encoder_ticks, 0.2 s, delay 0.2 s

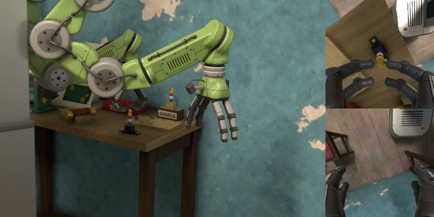R joints 33 -41 84 75 106 164 -17, 347 -370 981, 0 0 -100, 0 100 0, 126, tips 18 -74 147, 18 74 147, -18 74 147, -18 -74 147. L joints -3 -14 41 88 114 155 105, 440 181 898, 0 1 -100, -98 21 0, 19, tips 18 18 130, 18 -17 130, -18 -17 131, -18 17 131. Torso joints 762. Base. Camera -628 -1428 1395, 59 77 -24, 80 -60 3
2423,1581,2999,2906,3255,3909,1856,126,18,-74,147,18,74,147,-18,74,147,-18,-74,147,2015,1886,2520,3050,3344,3807,3244,19,18,18,130,18,-17,130,-18,-17,131,-18,17,131,762,0,0,2048

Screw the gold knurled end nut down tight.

2423,1585,2993,2908,3257,3907,1859,126,18,-74,147,18,74,147,-18,74,147,-18,-74,147,2014,1896,2455,3121,3304,3853,3636,19,18,18,130,18,-18,130,-18,-17,131,-18,18,131,763,0,0,2048
